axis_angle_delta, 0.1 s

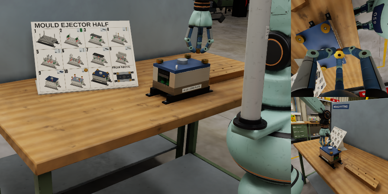R 333 -7 1100, -1 -1 -100, -63 77 -1, 20, tips 0 -18 144, 15 9 143, -16 9 144. Base. Camera -540 973 1380, 72 -60 -35, -63 -78 4

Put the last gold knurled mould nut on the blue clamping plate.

position: 0.7 4.7 -0.1; rotation: 0.05 0.02 1.00 18.0; gripper: 0.5; thumb: 0.0 2.4 -1.4; index: -2.9 -1.5 -2.2; middle: 3.2 -1.9 -2.4
base: 0.0 0.0 0.0
